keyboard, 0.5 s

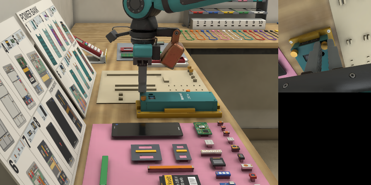R 11 328 1048, 0 100 0, 3 0 100, 12. Camera 1208, 0 31 95, 100 -1 0

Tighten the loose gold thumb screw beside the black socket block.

> a1 q6 z15
